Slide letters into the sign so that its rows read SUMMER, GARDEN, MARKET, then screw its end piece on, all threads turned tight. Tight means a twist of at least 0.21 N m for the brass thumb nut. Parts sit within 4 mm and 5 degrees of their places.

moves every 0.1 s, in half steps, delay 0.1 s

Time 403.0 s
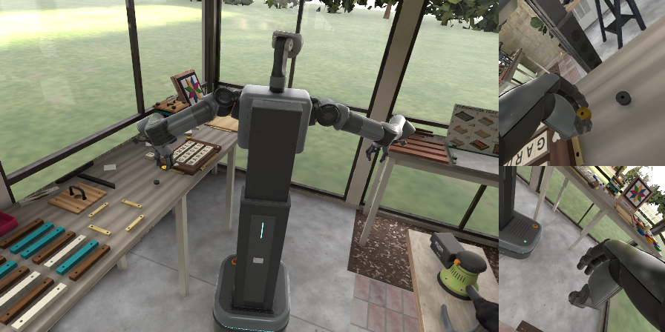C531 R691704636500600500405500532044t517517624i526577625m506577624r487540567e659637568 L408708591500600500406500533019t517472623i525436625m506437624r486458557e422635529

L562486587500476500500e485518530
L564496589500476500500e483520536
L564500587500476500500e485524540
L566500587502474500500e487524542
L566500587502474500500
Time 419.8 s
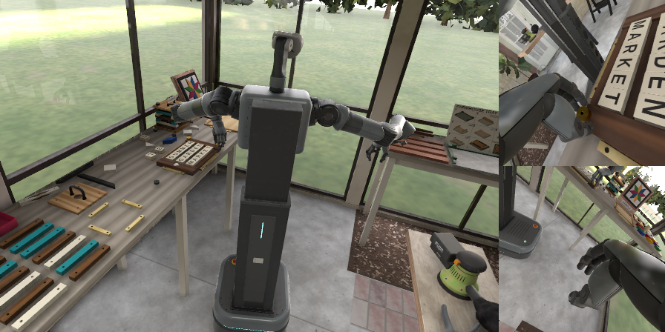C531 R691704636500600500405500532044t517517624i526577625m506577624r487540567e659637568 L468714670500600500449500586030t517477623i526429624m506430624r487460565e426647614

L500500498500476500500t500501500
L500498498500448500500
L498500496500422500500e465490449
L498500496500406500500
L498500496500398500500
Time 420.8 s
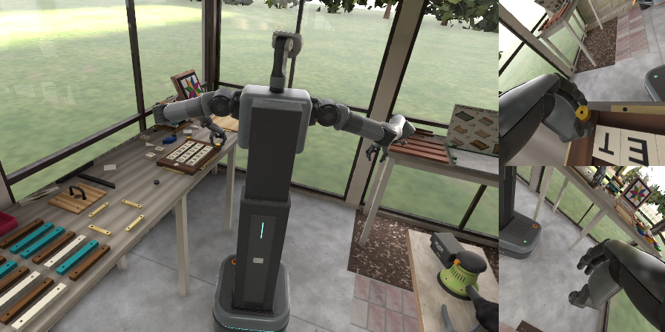C531 R691704636500600500405500532044t517517624i526577625m506577624r487540567e659637569 L467714669499600499409499458031t517477623i526429624m506429624r487459566e410638584

L504500498502410498500e506536426
L506502496502408498500t501501501
L504500498504404500500e552602425
L502498500502398502500
L500498502502396502500
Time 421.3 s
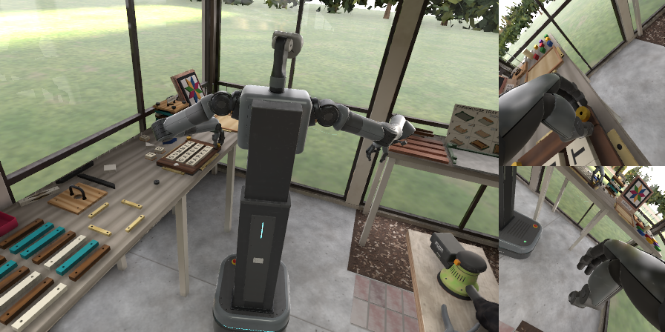C531 R691704636500600500405500532044t517517624i526577625m506577624r487540567e659637568 L467714669501600499474499404032t517478624i526429624m506429624r487459566e419658566

L502500502502396502500
L502502502502402502500t500494500i500504501m500504501
L502500502500416502500i499509501m500509501
L502498500500440502500t500494500i499507500m500504500
L502500500500470502500t500495500i500502500m500506500
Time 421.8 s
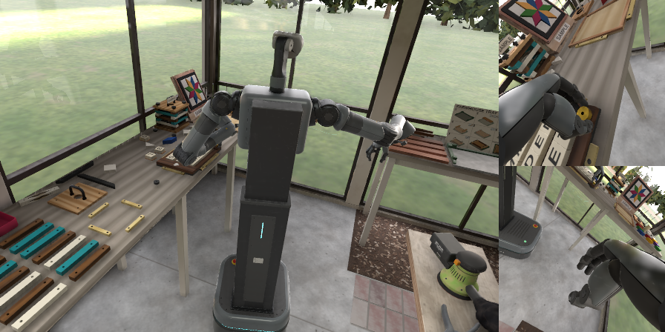C531 R691704637500600500405500532044t517517624i526577625m506577624r487540567e659637568 L468714669501600500550500414022t517473624i525434626m506434626r487459566e442678566

L502502498500502502500t500497499i500504499m500503499
L500500498498536502500t501491498i499507498m500506498r500500498
L498502498498566502500t501486495i499510497m500508496r500500497e432452482
L498502498500588500500t501485495i499511497m500509496
L498502496500600500500r500500497
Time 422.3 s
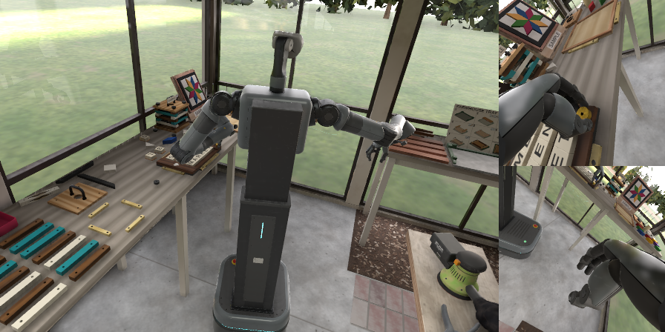C531 R691704636500600500405500532044t517517624i526577625m506577624r487540567e659637568 L468714669500600500523500403019t517471623i525435625m506435625r487459564e436674565

L498500496498606498500r500500497
L498500496498604498500
L498502498498598498500t501486496r500500497
L496502498500592500500
L494500498500588500500e476430571
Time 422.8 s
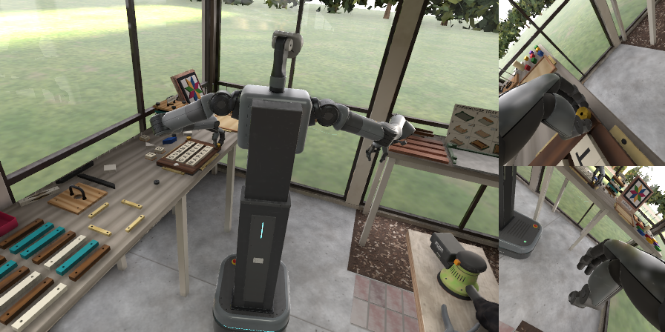C531 R691704637500600500405500532044t517517624i526577625m506577624r487540567e659637568 L468714669500600500430500429019t517471623i525435625m506435624r487459560e410641577

L494500500498590500500r500499498
L496500500498596500500
L498500500498602498500
L498500502498604498500r500499498
L498500502498606500500
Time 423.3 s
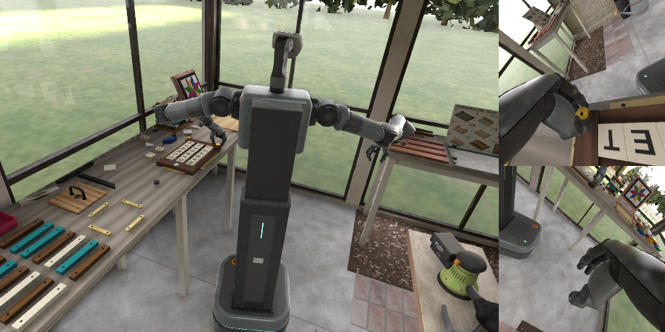C531 R691704636500600500405500532044t517517624i526577625m506577624r487540567e659637568 L467714669500600500400500508019t517471623i525435625m506435624r487458557e414643595

L500500502498606500500
L500500502498604500500
L500500502500594500500
L500500502500578500500t502487497i499508498m500507498
L502500502500548502500t501495499i500503499m500503499
